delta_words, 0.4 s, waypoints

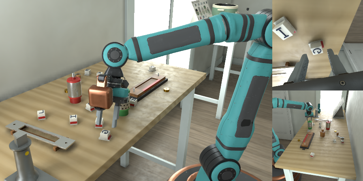R -89 462 736, -11 92 -36, 96 1 -28, 44. Camera 518, 1 42 91, 100 -2 0

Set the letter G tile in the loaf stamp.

R left 5 down 32 near 11 ccw 1 open 1
